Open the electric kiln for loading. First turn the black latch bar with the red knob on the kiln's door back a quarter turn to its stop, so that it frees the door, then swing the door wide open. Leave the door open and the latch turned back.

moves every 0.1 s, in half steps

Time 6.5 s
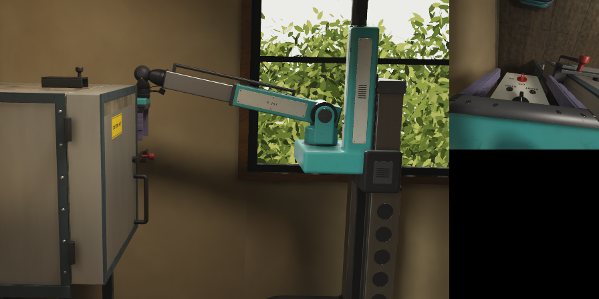C510 R415588833500600500498500400128e439523832

R500500500500500500460
R503498494496498502460
R508494483491494507460
R515490470485490514500
R521488455480488518460
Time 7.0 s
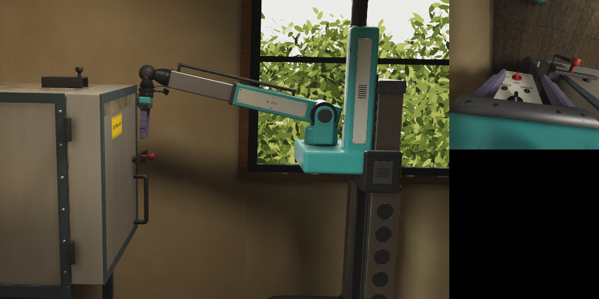C510 R417587829493599492504492400087e444522833

R523488439474488521466
R522490427472490523500
R521492415473492525500
R520494405471494525500
R519496395469496526500
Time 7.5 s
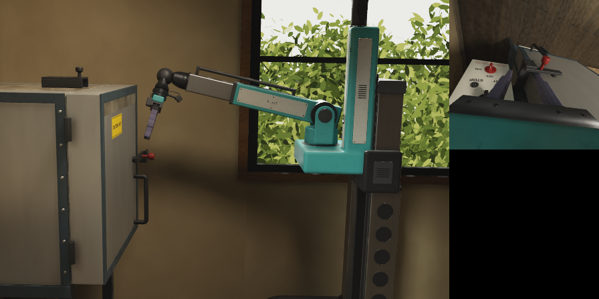C510 R422585809475592469515472405064e464526830

R516498390468500524500
R514500386468504522500
R513502384466508518500
R514506388466512516500
R512508390465516512500
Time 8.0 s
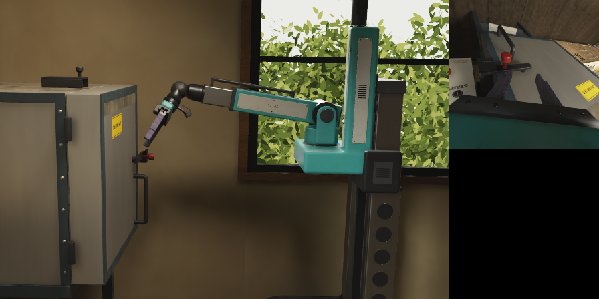C510 R426585776456571445517447417064e480538818

R510510394465518510500
R507512403467520508500
R507514415468522506500
R504516423468522504500
R501518434468524504500
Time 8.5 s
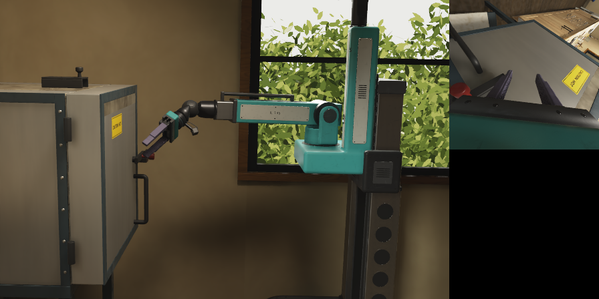C510 R428589753440550437506425434064e493553803

R500518444470526501500
R499518456472526501500
R496518466472526503500
R492518479474528503500
R491518489476530503500
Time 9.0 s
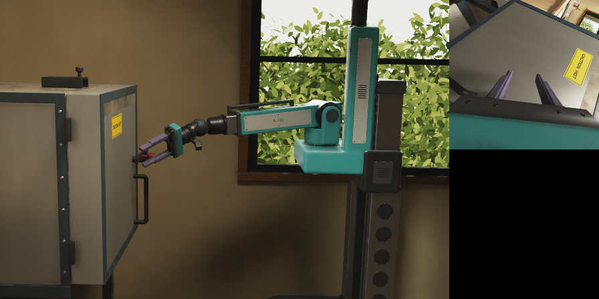C510 R427594744426535443494412454064e502567791

R490516499476532505500
R489518511479532506500
R489516523481532506500
R488514534481534506500
R489512544483534508500
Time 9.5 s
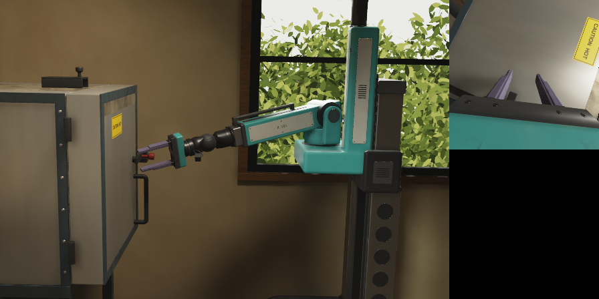C510 R423598748409519464488403477064e509578783

R490512553487534509500
R491510563489536511500
R494510571489538511500
R496506575491538511500
R499504581493536511500
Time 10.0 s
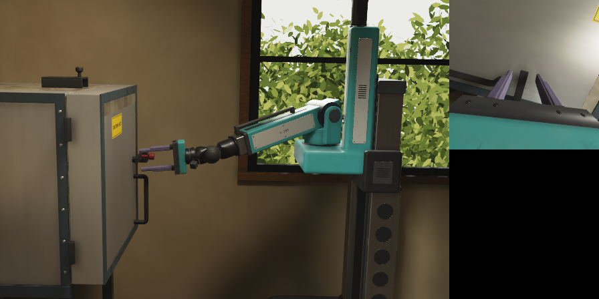C510 R422600766400507494493401490064e513587780

R503502582495536511500
R507500580497534510500
R508500570499530510500
R509500559501524508500
R507500545501520506500
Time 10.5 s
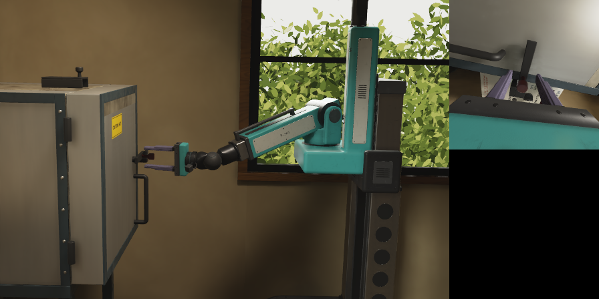C510 R424600784402499519499400492064e514593780

R506498534500514504500
R504498518500508502500
R503500508500504500500
R500500502
hold
R500500500500500500460
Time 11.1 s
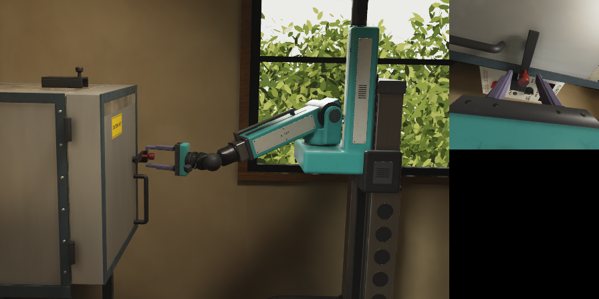C510 R425600789403498526500400492064e514593780

R500500498500500500460
R500500498500500500460
hold
R500500500500500500464
hold
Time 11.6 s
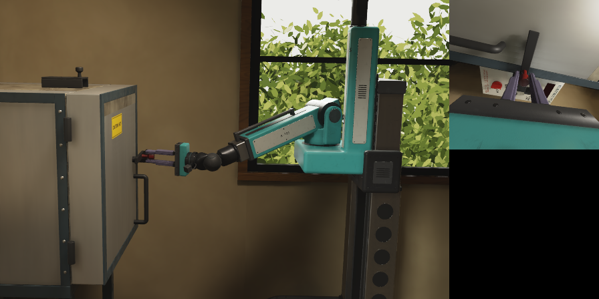C510 R425600788403498526500400492028e514593780

hold
hold
R500500500500500500493
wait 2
R500494500506500499500
R500488500516500500500
R500478498528500499500
R500472496536500500500
R499470494538500500500
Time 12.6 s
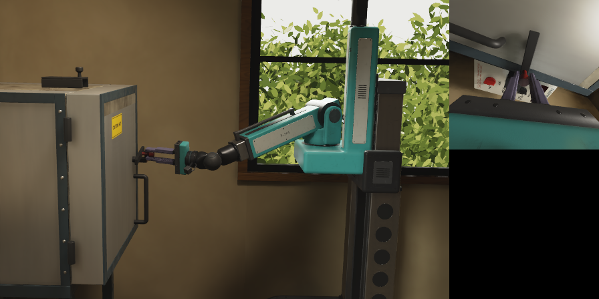C510 R425597788403495525499402478028e514593780

R499468492538500500500
R499468490538500500500
R499468488538498502500
R498472486538498502500
R498474484536500502500
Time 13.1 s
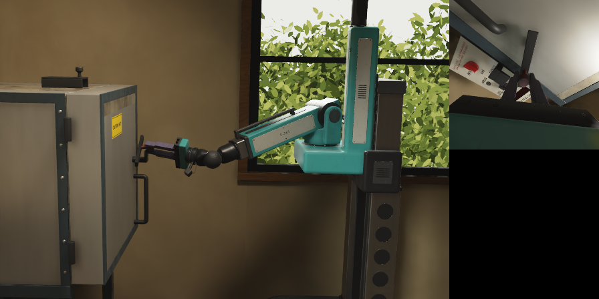C510 R425590785403487521499419442028e514591781

R498474482536500502500
R498476480538500500500
R498478478538498500500
R498480478538498500500
R497480476538498502500
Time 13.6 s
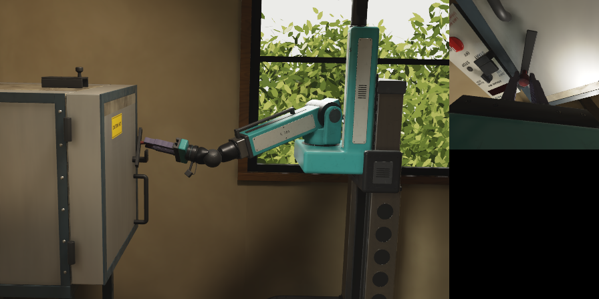C510 R424585781403481516498441419028e514590780

R497482476538500502500
R497484474538500500500
R497486472538498500500
R499488472538498500500
R499490472538498502500
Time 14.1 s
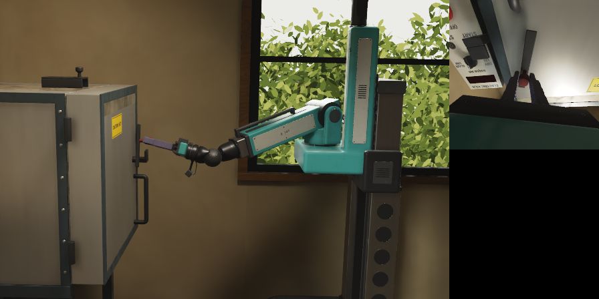C510 R424581774403478508498474403028e514589779

R499492472536498502500
R499492472534498500500
R497494474530498501500
R498496480522498502500
R498496482516498500500
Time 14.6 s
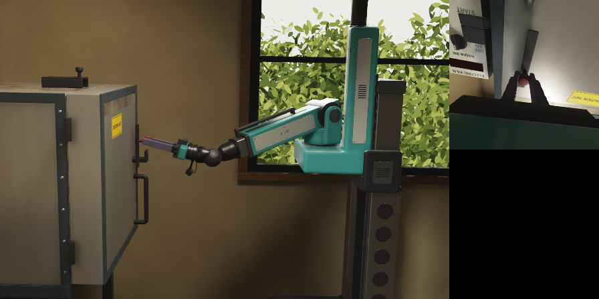C510 R424581769403477501498504400028e514589778

hold
R498498482
hold
R498498482500496502536
R498502486
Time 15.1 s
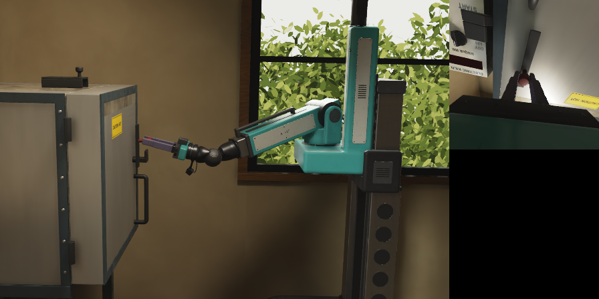C510 R424580769403476501497509400028e514589778

R497504490
R497504494
R498504504
R500504504
R500504500
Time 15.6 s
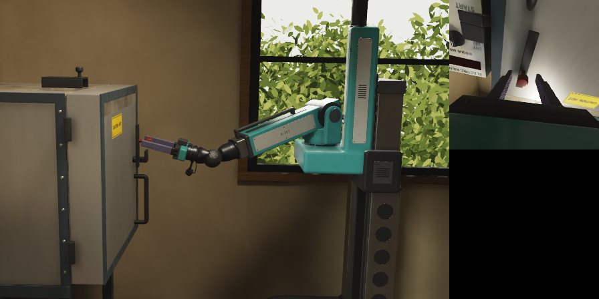C510 R424581768403476499499509400064e514590779

R500504500
R498504502
R500514502499502494500
R502530502499502488500
R502548504496504480500
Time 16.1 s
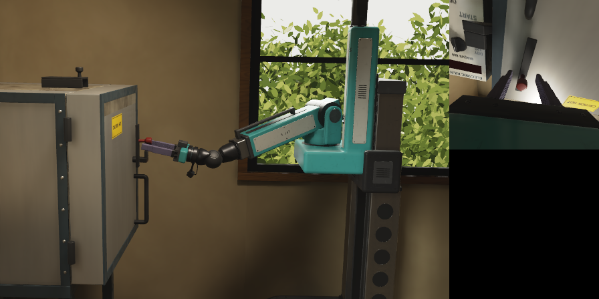C510 R424586769402482500498508400064e514591779

R501566506493506475500
R497582506491510469500
R493596509490512467500
R487604511490514467500
R486606516492516467500
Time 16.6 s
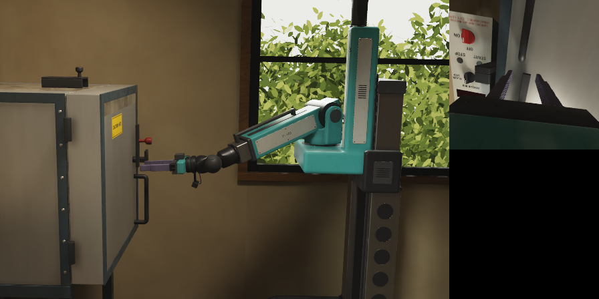C510 R423607771401507510490502400064e514594775

R486602516492516469500
R489594513493516471500
R493580511493514475500
R497564508496510478500
R501548508496508482500
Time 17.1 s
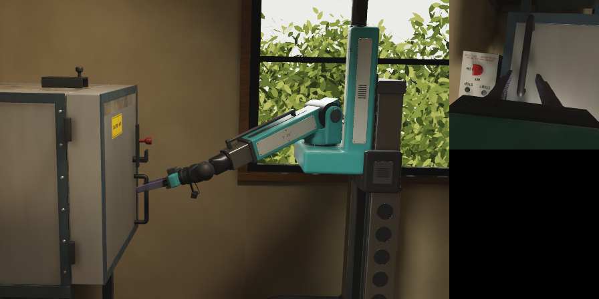C510 R421630774407531521478500402064e506600770

R501534508497506488500
R500520504497504492500
R500508502500502496500
hold
R500498500
